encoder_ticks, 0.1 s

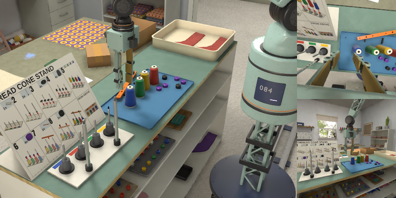R joints 50 41 112 2 27 -139, 496 -549 172, 2 0 -100, -100 4 -2, 59. Torso joints 277. Base. Camera 1592 202 931, -73 -42 -54, -50 87 1
2617,2514,3318,2066,2353,465,59,277,0,0,2048

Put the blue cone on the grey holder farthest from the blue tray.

2648,2515,3345,2049,2331,449,59,277,0,0,2048
